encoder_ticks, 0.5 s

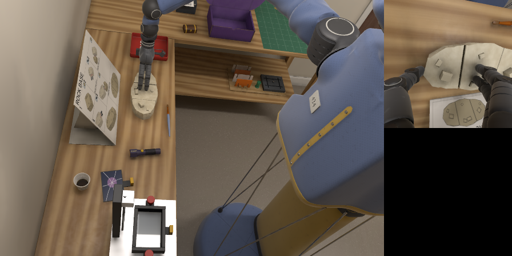R joints 81 74 -110 93 -57 6 22, 624 -618 50, 2 19 -98, 6 98 19, 115, tips 0 -65 179, 15 72 179, -15 72 179. Torso joints 850. Base. Camera 722 578 1290, -20 -58 -79, -98 8 18
2966,2895,798,3107,1403,2115,2298,115,0,-65,179,15,72,179,-15,72,179,850,0,0,2048

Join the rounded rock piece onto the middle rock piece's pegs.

2949,2889,799,3093,1424,2139,2295,84,0,-40,177,15,46,180,-15,45,180,849,0,0,2048
